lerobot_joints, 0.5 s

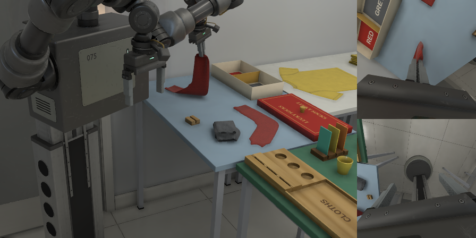R joints 133 8 -85 126 -69 40 -143, 315 -35 380, 0 0 -100, 0 -100 0, 110. L joints 142 66 50 97 77 4 -83, -78 761 235, 1 23 -97, -2 -97 -23, 3. Torso joints 746. Base. Camera 1056 -813 822, -56 70 -43, 77 64 3
{"right_j1.pos": 132.9, "right_j2.pos": 8.4, "right_j3.pos": -85.4, "right_j4.pos": 126.2, "right_j5.pos": -69.5, "right_j6.pos": 39.6, "right_j7.pos": -142.9, "right_grip.pos": 100, "left_j1.pos": 141.6, "left_j2.pos": 65.7, "left_j3.pos": 50.5, "left_j4.pos": 97.4, "left_j5.pos": 76.8, "left_j6.pos": 4.4, "left_j7.pos": -83.4, "left_grip.pos": 3, "t1.pos": 746.2, "forward.pos": 0.0, "left.pos": 0.0, "turn_left.pos": 0.0}

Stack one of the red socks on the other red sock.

{"right_j1.pos": 132.8, "right_j2.pos": 8.3, "right_j3.pos": -85.5, "right_j4.pos": 126.2, "right_j5.pos": -69.4, "right_j6.pos": 39.4, "right_j7.pos": -142.9, "right_grip.pos": 100, "left_j1.pos": 152.5, "left_j2.pos": 55.8, "left_j3.pos": 53.2, "left_j4.pos": 84.8, "left_j5.pos": 71.7, "left_j6.pos": 11.8, "left_j7.pos": -88.6, "left_grip.pos": 1, "t1.pos": 747.4, "forward.pos": -0.1, "left.pos": 0.0, "turn_left.pos": 0.0}
